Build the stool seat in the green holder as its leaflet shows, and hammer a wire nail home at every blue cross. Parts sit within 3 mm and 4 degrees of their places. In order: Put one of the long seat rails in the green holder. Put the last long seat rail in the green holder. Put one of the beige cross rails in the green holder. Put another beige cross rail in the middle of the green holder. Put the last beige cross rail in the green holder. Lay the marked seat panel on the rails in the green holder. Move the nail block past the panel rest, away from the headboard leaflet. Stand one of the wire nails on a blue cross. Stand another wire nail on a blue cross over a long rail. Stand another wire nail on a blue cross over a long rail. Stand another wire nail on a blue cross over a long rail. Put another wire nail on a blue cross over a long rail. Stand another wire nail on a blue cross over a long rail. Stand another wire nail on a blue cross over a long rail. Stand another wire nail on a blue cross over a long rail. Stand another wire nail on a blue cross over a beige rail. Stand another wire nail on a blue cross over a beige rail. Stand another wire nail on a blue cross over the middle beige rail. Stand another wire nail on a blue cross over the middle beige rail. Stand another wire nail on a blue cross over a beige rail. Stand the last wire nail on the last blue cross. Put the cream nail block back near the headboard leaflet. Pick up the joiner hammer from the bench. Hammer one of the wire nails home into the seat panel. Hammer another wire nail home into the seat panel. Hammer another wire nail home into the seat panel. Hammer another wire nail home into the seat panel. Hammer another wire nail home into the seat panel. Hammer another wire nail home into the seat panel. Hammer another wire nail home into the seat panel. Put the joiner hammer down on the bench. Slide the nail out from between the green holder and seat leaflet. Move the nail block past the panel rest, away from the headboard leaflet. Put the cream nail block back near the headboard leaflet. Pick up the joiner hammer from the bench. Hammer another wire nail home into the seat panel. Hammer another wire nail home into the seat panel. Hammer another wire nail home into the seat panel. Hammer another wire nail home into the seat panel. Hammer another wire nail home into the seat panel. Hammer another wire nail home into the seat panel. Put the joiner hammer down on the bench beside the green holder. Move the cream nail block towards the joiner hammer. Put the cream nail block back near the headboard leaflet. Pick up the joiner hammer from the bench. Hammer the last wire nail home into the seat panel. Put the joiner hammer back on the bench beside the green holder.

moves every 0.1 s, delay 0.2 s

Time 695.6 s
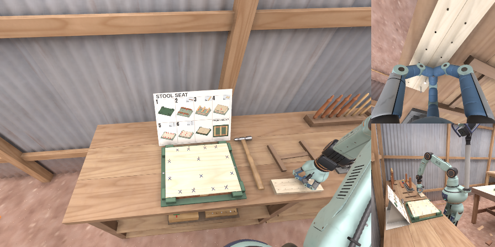C548 R639686331500600500493500600000t500494631i506503631m495503632e605548302 E495548

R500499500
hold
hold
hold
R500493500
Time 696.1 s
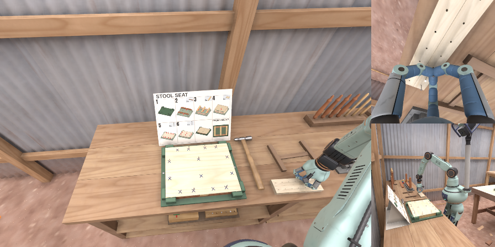C548 R639685331500600500493500600000t500494631i506503631m495503632e605547302 E495548

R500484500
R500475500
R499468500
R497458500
